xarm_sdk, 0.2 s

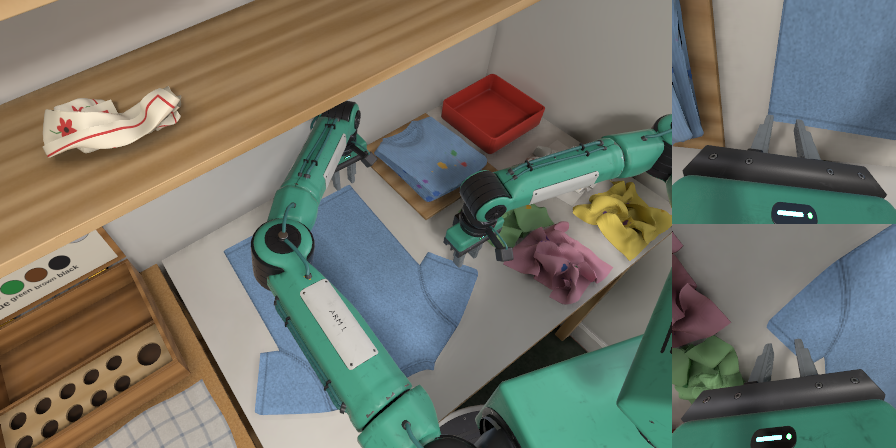R 473 -7 59, 0 0 -100, -25 97 0, 31. L 771 177 56, -1 1 -100, -27 96 1, 31. Base. Camera 35 359 938, 57 -12 -81, -29 -96 -7
right.set_servo_cartesian([473.5, -7.1, 59.1, 179.7, 0.0, -165.3])
right.set_gripper_position(242)
left.set_servo_cartesian([771.3, 176.9, 55.8, 179.6, -0.2, -164.5])
left.set_gripper_position(242)
base.move(0.0, 0.0, 0.0)

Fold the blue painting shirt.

right.set_servo_cartesian([472.1, -7.3, 58.7, 179.8, 0.0, -165.2])
left.set_servo_cartesian([770.9, 176.9, 56.0, 179.6, -0.2, -164.5])
